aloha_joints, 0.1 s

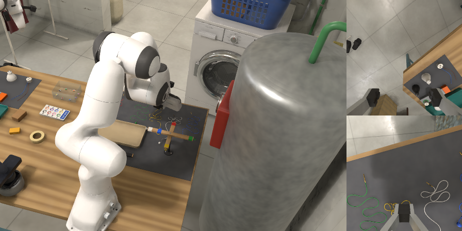R joints -12 27 3 133 -10 9 -169, 608 -424 58, 20 -3 -98, -17 -99 -1, 0. L joints -64 67 84 97 -68 79 -189, 722 419 227, 6 -2 -100, -62 -79 -2, 80. Camera -526 -775 1218, 68 17 -72, 32 -95 7
[-1.123, 1.165, 1.470, 1.685, -1.185, 1.372, -3.292, 1.00, -0.201, 0.470, 0.060, 2.323, -0.171, 0.152, -2.956, 0.00]

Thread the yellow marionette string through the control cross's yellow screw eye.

[-1.123, 1.165, 1.470, 1.685, -1.185, 1.372, -3.291, 1.00, -0.157, 0.418, 0.022, 2.309, -0.128, 0.237, -2.866, 0.00]
